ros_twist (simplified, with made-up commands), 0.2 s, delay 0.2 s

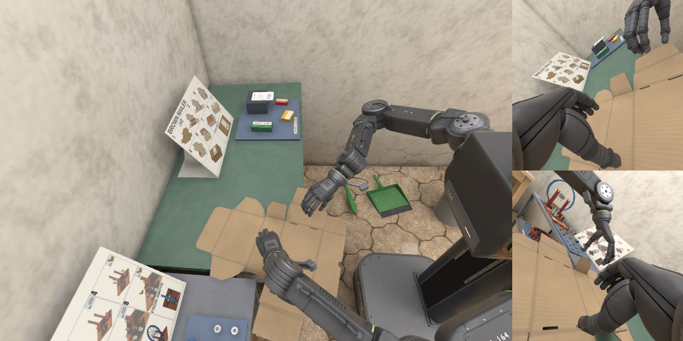R 501 -49 106, 33 29 -90, 67 60 44, 51, tips 13 7 104, 17 71 105, 3 71 105, -10 72 102, -23 72 92. L 632 96 113, 8 -19 -98, -35 91 -20, 70, tips 12 2 105, 18 -81 105, 3 -81 106, -11 -81 102, -23 -81 90. Base. Camera 577 416 844, 14 -65 -75, -99 -11 -10

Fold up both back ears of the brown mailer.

right_twist: {linear: {x: 0.185, y: -0.099, z: -0.024}, angular: {x: 0.00, y: 0.03, z: 0.22}}
right_gripper: {position: 0.039}
right_thumb: {thumb_x: 0.000, thumb_y: 0.013, thumb_z: -0.005}
right_index: {index_x: 0.000, index_y: -0.014, index_z: 0.000}
right_middle: {middle_x: 0.000, middle_y: -0.009, middle_z: 0.000}
right_ring: {ring_x: -0.003, ring_y: 0.003, ring_z: 0.000}
right_little: {little_x: -0.003, little_y: 0.001, little_z: 0.001}
left_twist: {linear: {x: 0.120, y: 0.113, z: -0.025}, angular: {x: -0.28, y: -0.17, z: 0.56}}
left_gripper: {position: 0.060}
left_thumb: {thumb_x: -0.005, thumb_y: 0.112, thumb_z: 0.000}
left_index: {index_x: 0.000, index_y: -0.044, index_z: -0.010}
left_middle: {middle_x: 0.000, middle_y: -0.012, middle_z: 0.000}
left_ring: {ring_x: 0.000, ring_y: 0.000, ring_z: 0.000}
left_little: {little_x: 0.000, little_y: 0.000, little_z: 0.000}
cmd_vel: {linear: {x: 0.000, y: 0.000}, angular: {z: 0.00}}
